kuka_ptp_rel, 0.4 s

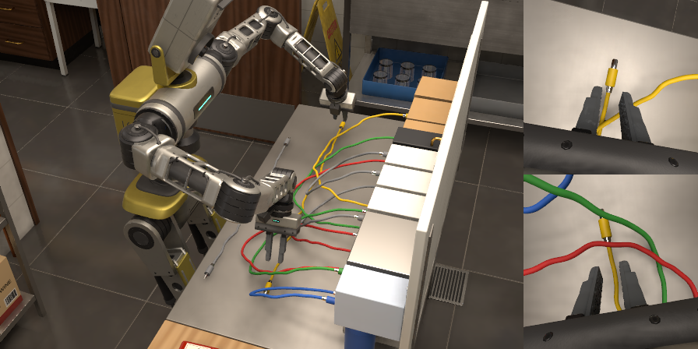R joints 88 20 -119 109 -104 88 -2, 348 -142 56, 3 -43 -90, -100 -8 0, 23. L joints 61 87 -89 104 57 -74 118, 329 544 66, -1 42 -91, 100 1 0, 23. Torso joints 449. Base. Camera 812 -1283 1297, -31 72 -62, 93 36 -4

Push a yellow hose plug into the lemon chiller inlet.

R: PTP_REL {A1 -2.56, A2 3.80, A3 -3.76, A4 -0.82, A5 -5.17, A6 -3.89, A7 -1.78}
L: PTP_REL {A1 -3.44, A2 -2.99, A3 -1.84, A4 -6.83, A5 -1.04, A6 6.42, A7 -0.35}
